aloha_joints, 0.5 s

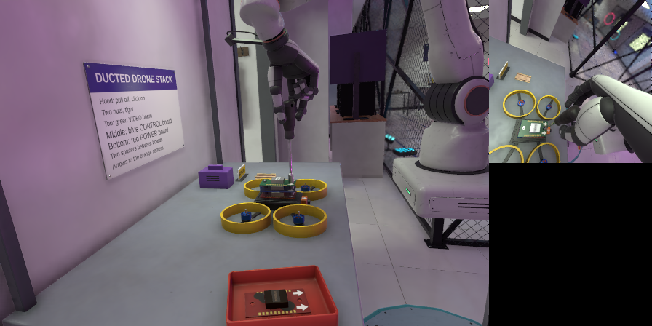R joints -23 11 97 -67 124 96, 491 72 1139, 0 1 -100, -42 -91 -1, 47, tips 21 32 177, 34 100 178, 9 100 178, -14 57 93, -30 56 84. Torso joints 562. Base. Camera 383 887 1215, 28 -93 -25, -96 -27 -8
[-0.399, 0.188, 1.698, -1.166, 2.164, 1.672, 0.34, 0.021, 0.032, 0.177, 0.034, 0.100, 0.178, 0.009, 0.100, 0.178, -0.014, 0.057, 0.093, -0.030, 0.056, 0.084, 0.562, 0.000, 0.000, 0.000]

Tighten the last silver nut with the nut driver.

[-0.460, -0.181, 2.100, -1.093, 1.421, 1.259, 0.34, 0.021, 0.033, 0.177, 0.034, 0.100, 0.178, 0.009, 0.100, 0.178, -0.014, 0.057, 0.093, -0.030, 0.056, 0.084, 0.562, 0.000, 0.000, 0.000]
